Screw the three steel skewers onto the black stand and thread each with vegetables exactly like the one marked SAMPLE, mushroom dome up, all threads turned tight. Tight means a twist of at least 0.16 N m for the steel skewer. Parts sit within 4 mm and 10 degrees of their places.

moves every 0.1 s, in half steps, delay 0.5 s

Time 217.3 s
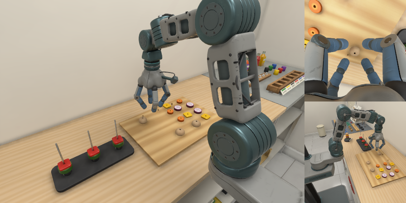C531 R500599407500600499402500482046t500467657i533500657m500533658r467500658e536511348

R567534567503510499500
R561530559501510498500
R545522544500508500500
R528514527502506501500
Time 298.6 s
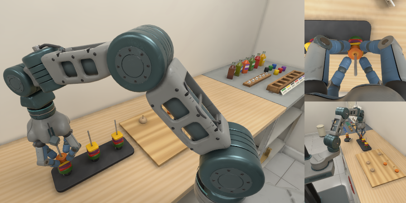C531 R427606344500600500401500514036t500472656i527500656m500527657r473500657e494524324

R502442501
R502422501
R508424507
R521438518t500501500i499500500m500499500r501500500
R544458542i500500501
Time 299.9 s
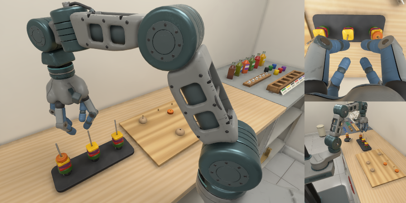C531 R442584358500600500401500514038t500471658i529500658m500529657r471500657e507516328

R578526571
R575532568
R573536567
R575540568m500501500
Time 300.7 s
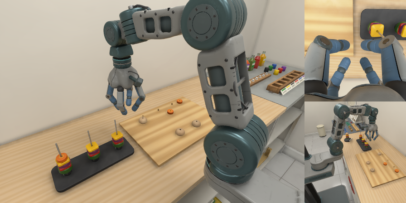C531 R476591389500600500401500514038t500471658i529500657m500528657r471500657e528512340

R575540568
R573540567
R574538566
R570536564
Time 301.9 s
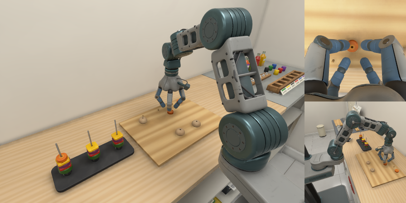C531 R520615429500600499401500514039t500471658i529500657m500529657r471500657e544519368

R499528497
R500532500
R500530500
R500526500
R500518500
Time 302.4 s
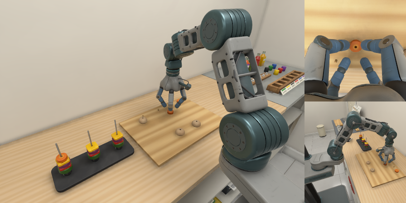C531 R521615430500600500401500514039t500471658i529500657m500529657r471500657e545520369

R500510500
Rt500510500i489500500m500489500r510500500
Rt500504499i495500498m500494498r506500498
Rt500509496i488500495m500487495r513500495
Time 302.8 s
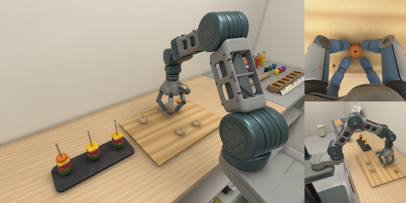C531 R521621430500600500401500514039t500471658i529500657m500529657r471500657e544522371

Rt500511495i483500492m500483492r517500492
R498502499i484500493m500484493r516500493
R501494498
R501480498
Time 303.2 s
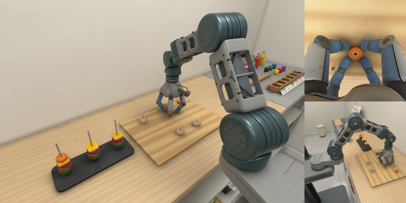C531 R521623430500600500401500514037t500472657i528500657m500528657r473500657e544522372

R500464500
R500460500
R500468500
R499478502
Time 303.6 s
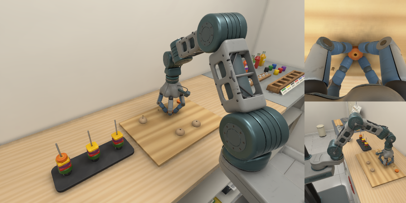C531 R521623430500600500401500514025t500478656i522500656m500522656r478500656e544522372

hold
R500498500
hold
hold
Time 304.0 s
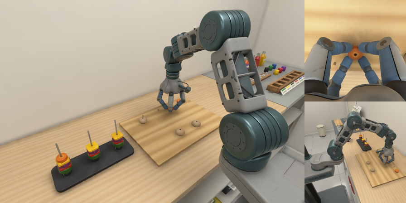C531 R521617430500600500401500514025t500478656i522500656m500522656r478500656e545520369

R491494490
R480486480
R461472462
R445460448
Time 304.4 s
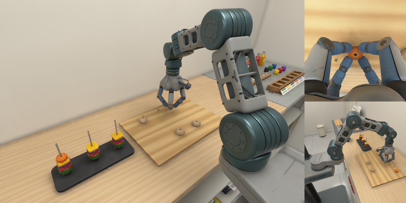C531 R521614430500600500401500514025t500478656i522500656m500522656r478500656e545520369

R436454438e471478447
R431452434
R431450434
R431450432
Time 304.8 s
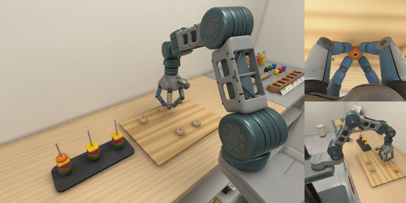C531 R518612427500600500401500514025t500478656i522500656m500522656r478500656e544519367

R431450432
R429452431
R429456433
R428460431
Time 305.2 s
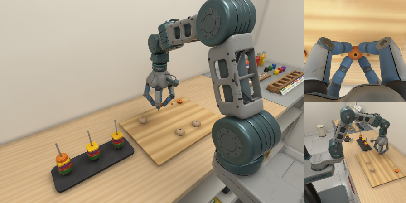C531 R504602414500600501401500514025t500478656i522500656m500522656r478500656e539514356

R424470427
R423482427
R423492427
R421500426
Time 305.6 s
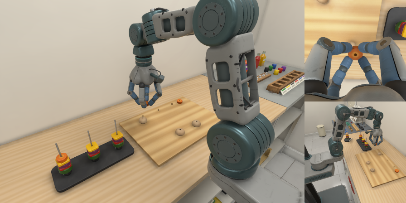C531 R489592399500600501401500514025t500478656i522500656m500522656r478500656e534511345

R421504424
R423506425
R426506428
R432506435
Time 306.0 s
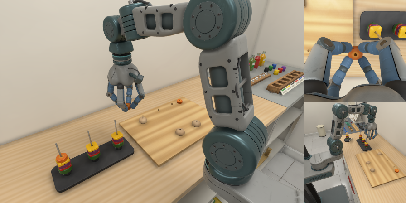C531 R473586383500600500401500514025t500478656i522500656m500522656r478500656e528511338

R450504452
R471502470
R488500487
hold
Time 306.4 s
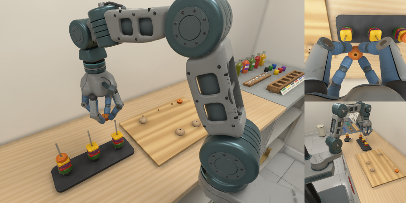C531 R456587367500600500401500514025t500478656i522500656m500522656r478500656e519512332

hold
hold
hold
hold
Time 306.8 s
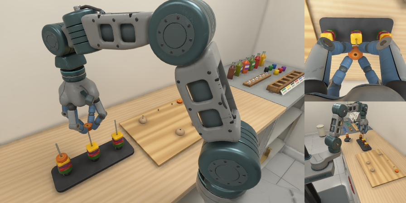C531 R447588358500600500401500514025t500478656i522500656m500522656r478500656e512514328

R499506502
R500514500
R500518500
R500522500
R500536500
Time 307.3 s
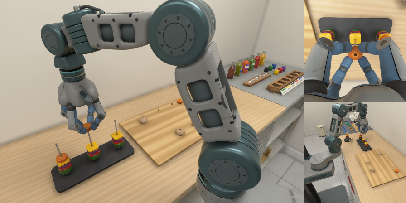C531 R446587358500600500401500514025t500478656i522500656m500522656r478500656e512514328

R502550501
R502558501
R500556500
R500544500
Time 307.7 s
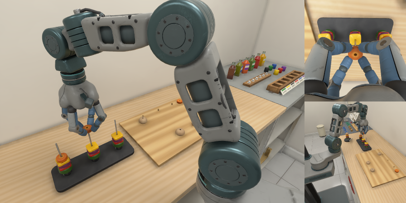C531 R446590358500600500401500514025t500478656i522500656m500522656r478500656e511514328

R500528500t500507497i489500496m501489496r511500495
Rt500502499i496500499m500496499r504500499
Rt500499500i501500500m500501500r499500500
R500500500t500497500i503500500m500503500r497500500
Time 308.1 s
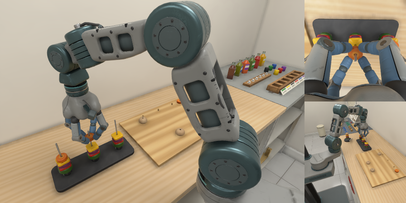C531 R446600358500600500401500514025t500478656i522500656m500522656r478500656e510515329

Rt500496500i504500500m500503500r496500500
hold
Ri501500500
Rt500498500i502500500m500502500r497500500
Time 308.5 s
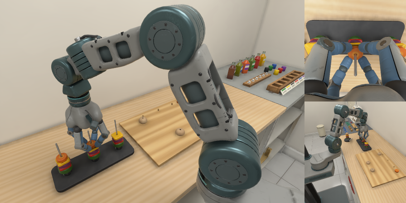C531 R446606358500600500401500514026t500478656i523500656m500523656r478500656e508516330

Rt500497501i502500501m500503501r497500501
hold
Ri502500501
Rm500502500r499500500
hold
R502498501m500501500
R502486501
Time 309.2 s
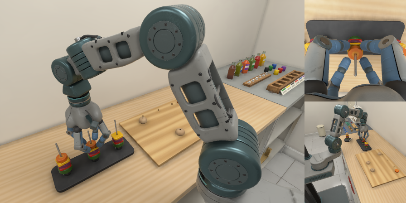C531 R446606358500600500401500514039t500471657i529500657m500528657r471500657e508516330

R500468500
R500440500
R502420501
R509424510
R521440523t500501500i498500500m500499500r501500500
R542464548i499500500
R562482568
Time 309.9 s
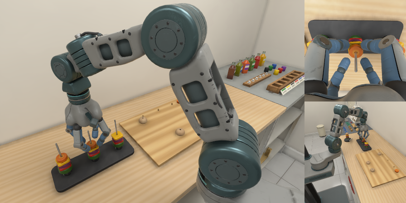C531 R446603358500600500401500514041t500470657i529500658m500530657r470500657e509516330

R573494580
R577498582
R577500581
R577502581
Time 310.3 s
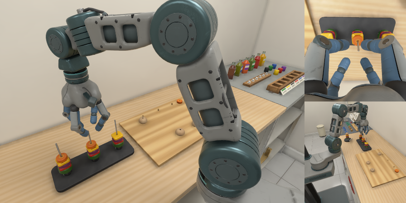C531 R448588360500600500401500514040t500471657i529500658m500530657r470500657e513514329

R575506581
R573512580
R573520580
R573526580
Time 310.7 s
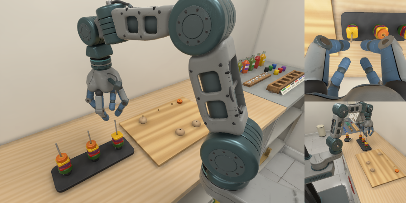C531 R463586376500600500401500514039t500471657i528500658m500529657r471500657e522512335

R573530578
R572534578
R572536578
R570538575
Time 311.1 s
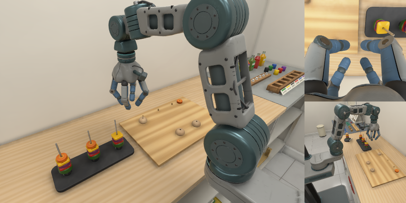C531 R479587393500600500401500514039t500471657i528500658m500529657r471500657e529512343

R570536575
R572536576
R572536578
R572538578
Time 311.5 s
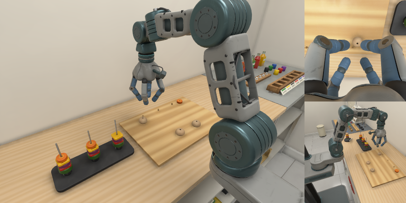C531 R495593411500600500401500514039t500471657i528500658m500529657r471500657e535514353

R570538577
R570538575
R567536572
R561532567
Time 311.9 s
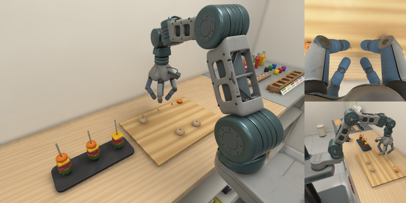C531 R510601427500600499401500514039t500471657i528500658m500529657r471500657e540518364

R545524551
R529514532
R512506513
hold
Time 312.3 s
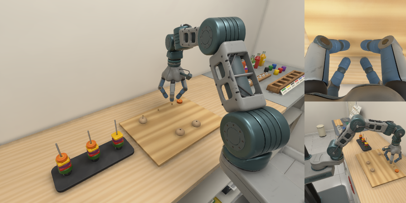C531 R526610444500600499401500514039t500471657i528500658m500529657r471500657e546526377

R500500500
hold
R498502499
R498512499
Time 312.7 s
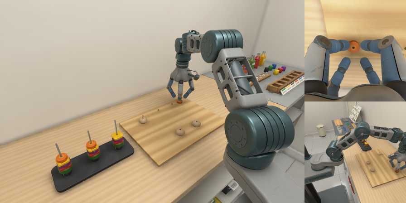C531 R536615455500600499401500514039t500471657i528500658m500529657r471500657e551535386

R498524499
R500532500
R500530500
R500524500
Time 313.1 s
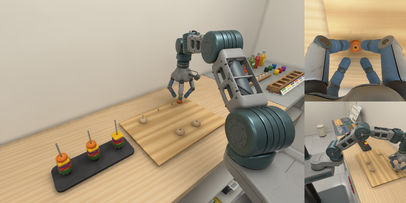C531 R536615455500600500401500514039t500471657i528500658m500529657r471500657e551535386

R500520500
hold
Ri501500500
Rt500510500i490500500m500489500r510500500
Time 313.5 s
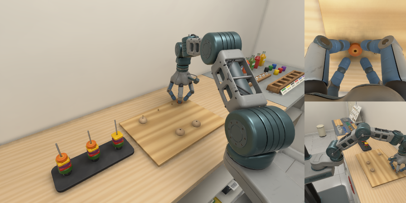C531 R536621455500600500401500514039t500471657i528500658m500529657r471500657e551536387

Rt500504499i494500498m500494498r506500498
Rt500508497i486500495m500487495r513500495
Rt500511494i482500491m500483491r518500491
R500504500m500484493r517500493
R500494500t500510496i484500493
